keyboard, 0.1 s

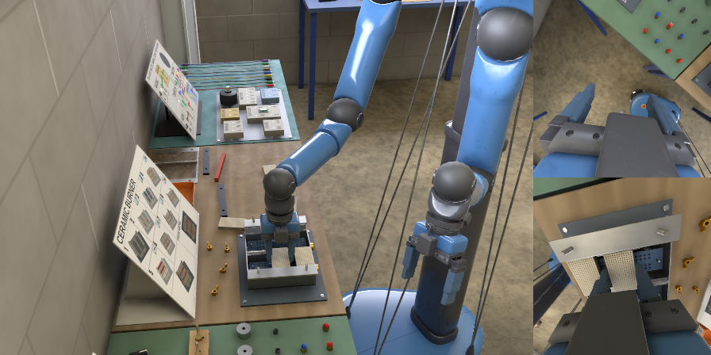R 13 945 1043, 0 100 -2, -100 0 -7, 45. L 307 791 779, -15 96 -26, -54 14 83, 94. Base. Camera 1841, -1 56 83, 100 2 0

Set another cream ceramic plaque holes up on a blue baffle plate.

R> f2 x10
